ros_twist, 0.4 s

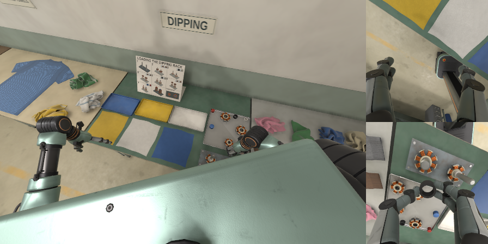R 229 -347 174, 0 0 -100, 12 99 0, 25, tips 0 -21 145, 12 21 146, -12 20 146. L 430 401 233, 0 0 -100, 0 -100 0, 126, tips 0 75 145, 12 -74 147, -12 -74 147. Base. Camera 116 -15 874, 47 -11 -88, -23 -97 0

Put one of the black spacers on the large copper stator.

right_twist: {linear: {x: -0.087, y: 0.009, z: -0.017}, angular: {x: 0.00, y: 0.00, z: 0.00}}
right_gripper: {position: 0.010}
right_thumb: {thumb_x: 0.000, thumb_y: 0.000, thumb_z: 0.000}
right_index: {index_x: 0.000, index_y: 0.000, index_z: 0.000}
right_middle: {middle_x: 0.000, middle_y: 0.000, middle_z: 0.000}
left_twist: {linear: {x: 0.000, y: 0.000, z: 0.000}, angular: {x: 0.00, y: 0.00, z: 0.00}}
left_gripper: {position: 0.126}
left_thumb: {thumb_x: 0.000, thumb_y: 0.000, thumb_z: 0.000}
left_index: {index_x: 0.000, index_y: 0.000, index_z: 0.000}
left_middle: {middle_x: 0.000, middle_y: 0.000, middle_z: 0.000}
cmd_vel: {linear: {x: 0.000, y: 0.000}, angular: {z: 0.000}}
